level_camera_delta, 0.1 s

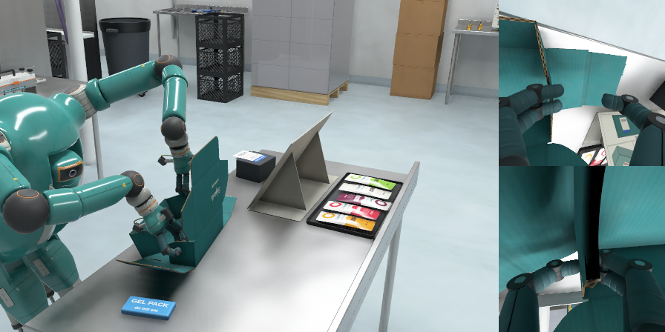R -178 752 1237, 55 84 -4, 20 -8 98, 0, tips 0 -9 128, 12 5 130, -12 6 129. L -175 697 1532, 19 95 26, 23 -30 93, 46, tips 0 33 130, 12 -29 129, -12 -32 130. Base. Camera 797, 0 37 93, 100 -1 0

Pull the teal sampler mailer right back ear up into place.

R498511499501500502500t500515489i500487492m500487493 L514508497501500500503t500500500i500493504m500500500 B500500500
